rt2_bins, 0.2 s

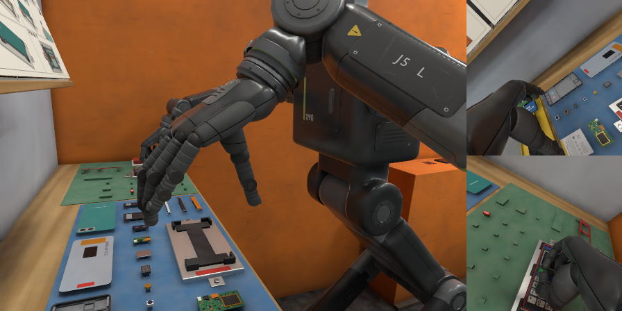R 441 -412 32, -8 22 -97, 100 -3 -9, 0, tips 18 36 106, 19 56 108, 7 45 63, -10 43 56, -22 42 50. L 431 318 187, 0 0 -100, -100 0 0, 96, tips 15 12 123, 21 -106 124, 4 -106 125, -13 -107 122, -28 -104 102. Base. Camera 503 635 316, -30 -93 -23, -95 30 3

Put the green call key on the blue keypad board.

0 128 128 123 126 122 138 255 128 128 128 128 128 128 128 128 128 128 128 128 128 128 128 128 128 128 128 128 128 0 128 128 128 128 128 128 128 128 128 128 128 128 128 128 128 128 128 128
